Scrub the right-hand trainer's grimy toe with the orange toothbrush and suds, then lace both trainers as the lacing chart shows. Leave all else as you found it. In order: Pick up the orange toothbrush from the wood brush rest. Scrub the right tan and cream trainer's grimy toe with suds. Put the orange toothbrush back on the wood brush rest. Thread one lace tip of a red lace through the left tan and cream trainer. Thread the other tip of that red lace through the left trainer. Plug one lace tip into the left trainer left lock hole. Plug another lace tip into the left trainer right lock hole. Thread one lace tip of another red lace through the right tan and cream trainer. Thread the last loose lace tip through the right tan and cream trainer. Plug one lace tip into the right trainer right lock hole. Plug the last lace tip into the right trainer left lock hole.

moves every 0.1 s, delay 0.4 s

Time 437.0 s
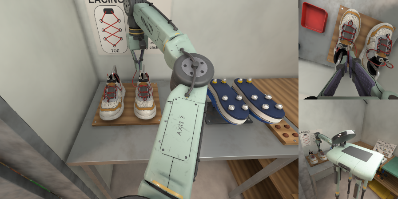C542 R491574397500600500406500465003e530543320 E483541

hold
hold
hold
hold
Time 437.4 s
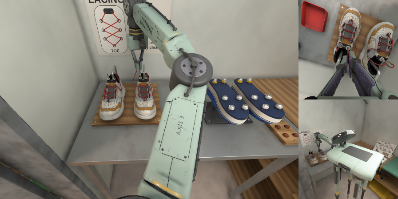C542 R491574397500600500406500465003e530543321 E483541

hold
hold
hold
hold
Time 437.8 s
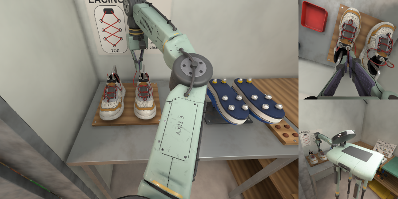C542 R491574397500600500406500465003e530543321 E483541

hold
hold
hold
hold
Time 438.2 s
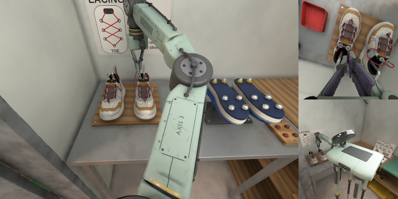C542 R491574397500600500406500465003e530543321 E483541

hold
hold
hold
hold
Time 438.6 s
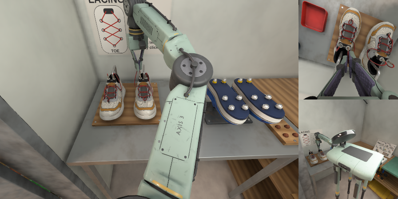C542 R491574397500600500406500465003e530543321 E483541

hold
R500501501
R500502502
R500502502
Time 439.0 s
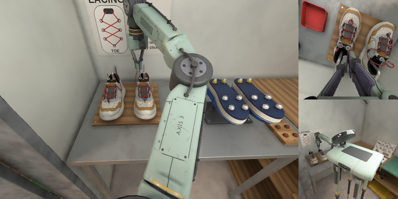C542 R491574397500600500406500465003e530543321 E483541

R500502501
R500503501
R500504500
R499504500
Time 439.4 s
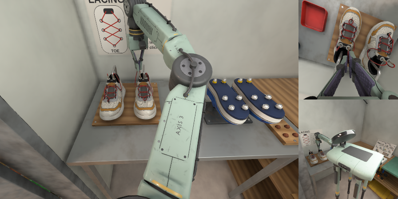C542 R491574397500600500406500465003e529543321 E483541

R500503500
R500503499
R501504499
R501504499
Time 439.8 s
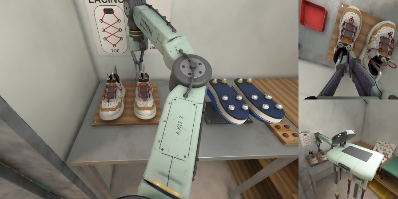C542 R491576398500600500406500465003e530544321 E483541

R500503499
R500502499
hold
R500500500
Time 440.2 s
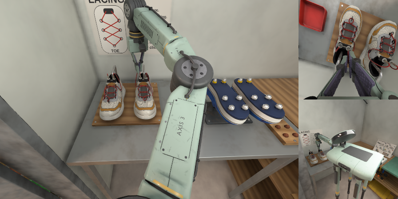C542 R491577397500600500406500465003e531544321 E483541

hold
R499500500500500500511
R500500500
hold
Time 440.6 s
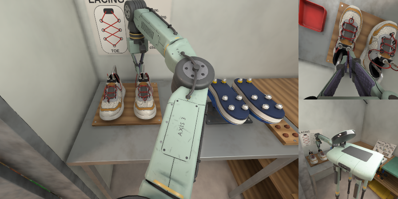C542 R491578397500600500406500465003e531545321 E483541

hold
hold
R501501497
R502502494
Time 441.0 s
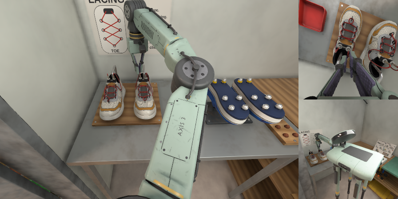C542 R491578397500600500406500465010e531545321 E483541

R503502492
R503501492
hold
hold
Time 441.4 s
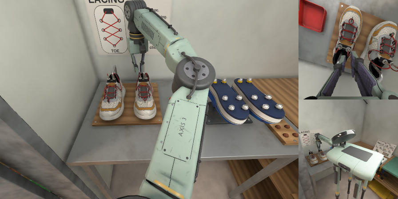C542 R491578397500600500406500465014e532545321 E483541

hold
R500500500499500500486
hold
hold
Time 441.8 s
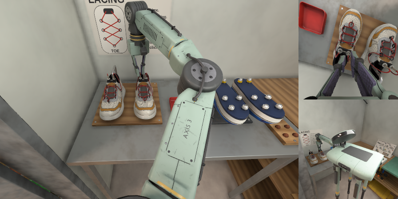C542 R492578394500600501406500465014e536545319 E483541

hold
R500501500
R500503500e502498498
R500505500
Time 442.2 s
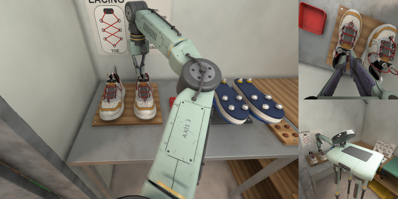C542 R492578394500600500406500465004e535545320 E483541

hold
R500505501
hold
hold
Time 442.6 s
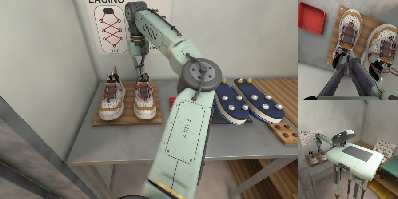C542 R492579394500600500406500465003e535545319 E483541

R500509501
R500512501
R500513501
hold
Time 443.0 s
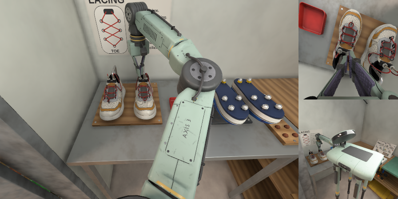C542 R492579394500600500406500465003e535545320 E483541

hold
R500509501
R500507501
R500504501
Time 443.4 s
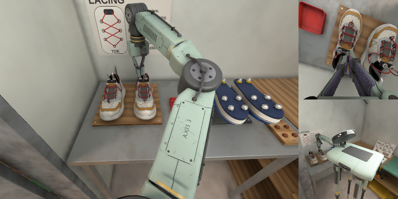C542 R492580394500600500406500465003e535546320 E483541

R500501501
hold
hold
hold
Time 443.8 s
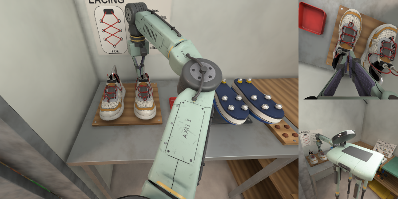C542 R492579394500600500406500465003e535545320 E483541

R500502500500500500513
hold
R500501500
hold
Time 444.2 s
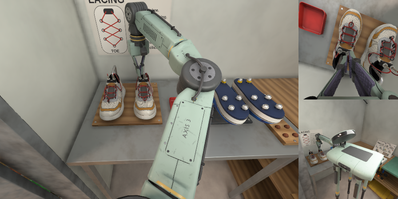C542 R492579394500600500406500465003e535545320 E483541

R500500500500500500505
R500492500
R500480500500500500540
R500475492504500500540
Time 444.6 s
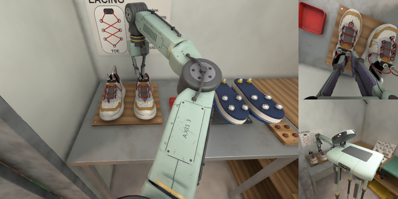C542 R492580394500600500406500465016e535546319 E483541

R502481479510501501540e531486477
R504491468516502501539
R504500463519504502500
R503508462521507503500
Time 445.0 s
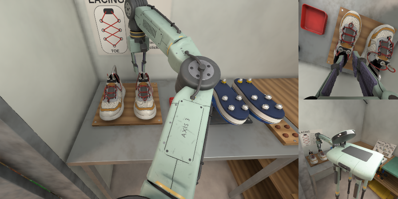C542 R492574394500600500406500465027e534544319 E483541

R503516460523512505500e553521459
R503520460525514508500e549529459
R503523459526515510500e544529456
R502519465522512510500e533523461
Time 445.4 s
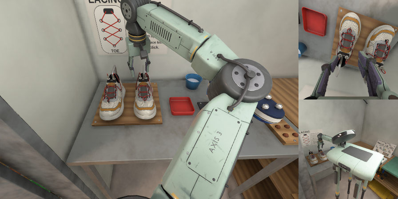C542 R494571380499597525405507470061e552540306 E483541

R500510480512506506500
hold
hold
hold
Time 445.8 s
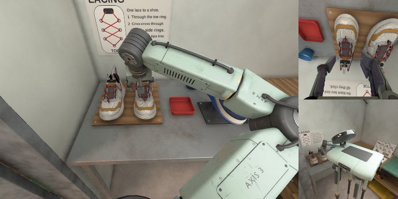C542 R495579363498581559400503493070e572549288 E483541

R516491488494491494500
R533483476488483487500
R541478471486479485500
R539479472485477485500
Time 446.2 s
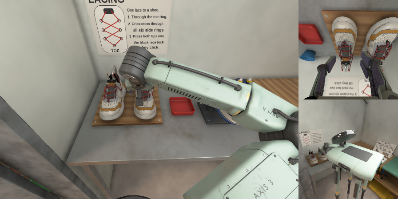C542 R495581360498576564400500496070e576552283 E483541

R540479471485476486500e507497478
R540479471485476488500e505493478
R541479470485475489500e502484473
R538480472485476490500e500479473
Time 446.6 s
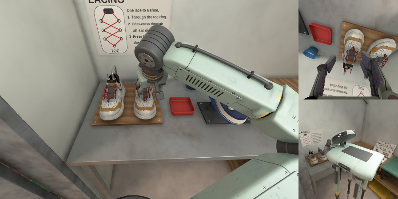C542 R508574351497586551405514471070e580552274 E483541

R523487483491485494500e498484483
R508495494e499493494
Re499497499
hold
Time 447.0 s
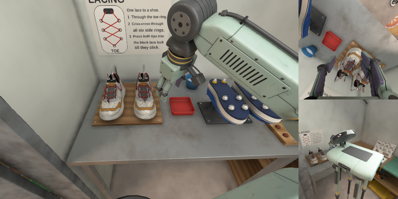C542 R523566340498594534422520440070e582549264 E483541

R500500500499500500500
R500500500
hold
hold
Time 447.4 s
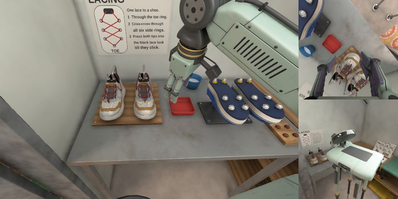C542 R528563336499597526432518429070e582545259 E483541

hold
hold
hold
hold
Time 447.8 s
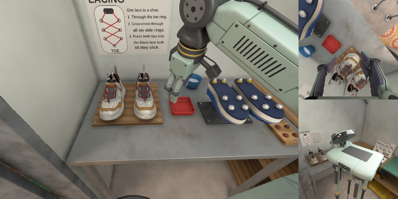C542 R528563336499597525432518429070e582545260 E483541

hold
hold
hold
hold
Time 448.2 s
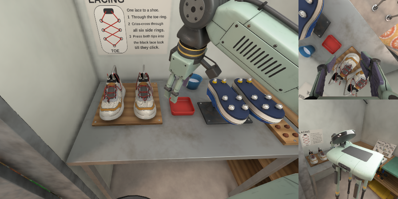C542 R528563336499597525432518429070e582545260 E483541

hold
hold
hold
hold
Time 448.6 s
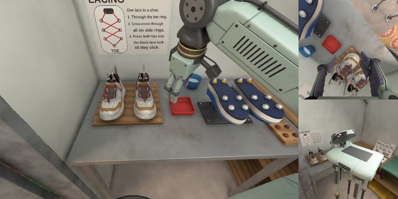C542 R528563336499597525432518429070e582545260 E483541

done
